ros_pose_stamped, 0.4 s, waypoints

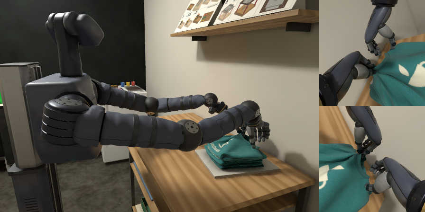R 787 -25 909, 21 -1 -98, 73 66 15, 42, tips 15 18 125, 21 75 126, 4 76 125, -13 75 121, -28 78 109. L 780 69 910, 29 -13 -95, -77 55 -31, 0, tips 15 -45 125, 22 -55 127, 5 -44 124, -13 -47 122, -28 -49 109. Base. Camera 204 -758 1300, 19 95 -26, 98 -20 -1
right_pose: {position: {x: 0.7869, y: -0.0253, z: 0.9085}, orientation: {x: 0.408, y: 0.907, z: 0.040, w: 0.096}}
right_gripper: {position: 0.0423}
right_thumb: {thumb_x: 0.0150, thumb_y: 0.0180, thumb_z: 0.1247}
right_index: {index_x: 0.0214, index_y: 0.0751, index_z: 0.1256}
right_middle: {middle_x: 0.0044, middle_y: 0.0755, middle_z: 0.1254}
right_ring: {ring_x: -0.0126, ring_y: 0.0754, ring_z: 0.1214}
right_little: {little_x: -0.0278, little_y: 0.0779, little_z: 0.1093}
left_pose: {position: {x: 0.7804, y: 0.0694, z: 0.9102}, orientation: {x: -0.455, y: 0.876, z: -0.128, w: 0.100}}
left_gripper: {position: 0.0000}
left_thumb: {thumb_x: 0.0148, thumb_y: -0.0452, thumb_z: 0.1247}
left_index: {index_x: 0.0220, index_y: -0.0547, index_z: 0.1269}
left_middle: {middle_x: 0.0049, middle_y: -0.0442, middle_z: 0.1237}
left_ring: {ring_x: -0.0128, ring_y: -0.0465, ring_z: 0.1218}
left_little: {little_x: -0.0279, little_y: -0.0485, little_z: 0.1092}
base: {forward: 0.0000, left: 0.0000, turn_left: 0.000}

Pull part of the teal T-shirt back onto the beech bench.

right_pose: {position: {x: 0.7882, y: -0.0246, z: 0.8868}, orientation: {x: 0.403, y: 0.912, z: 0.016, w: 0.082}}
right_gripper: {position: 0.0425}
right_thumb: {thumb_x: 0.0152, thumb_y: 0.0181, thumb_z: 0.1248}
right_index: {index_x: 0.0215, index_y: 0.0750, index_z: 0.1257}
right_middle: {middle_x: 0.0044, middle_y: 0.0754, middle_z: 0.1254}
right_ring: {ring_x: -0.0127, ring_y: 0.0755, ring_z: 0.1213}
right_little: {little_x: -0.0277, little_y: 0.0781, little_z: 0.1093}
left_pose: {position: {x: 0.7805, y: 0.0691, z: 0.9101}, orientation: {x: -0.455, y: 0.875, z: -0.128, w: 0.100}}
left_thumb: {thumb_x: 0.0205, thumb_y: -0.0860, thumb_z: 0.1007}
left_index: {index_x: 0.0187, index_y: -0.0274, index_z: 0.1140}
left_middle: {middle_x: 0.0050, middle_y: -0.0358, middle_z: 0.1185}
left_ring: {ring_x: -0.0128, ring_y: -0.0464, ring_z: 0.1218}
base: {forward: 0.0001, left: 0.0000, turn_left: 0.001}
